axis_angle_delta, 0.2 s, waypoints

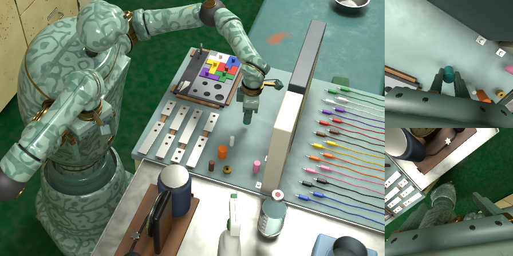R 296 -299 267, 0 0 -100, -37 -93 0, 110. L 608 137 57, 0 -1 -100, 27 -96 1, 24. Base. Camera 830 -1051 1359, -22 62 -75, 93 35 2

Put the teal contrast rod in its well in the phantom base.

right position: 0.0 0.0 0.0
left position: -0.2 0.1 1.5; rotation: 0.86 -0.13 -0.49 0.1; gripper: 0.0
base: 0.0 0.0 0.0
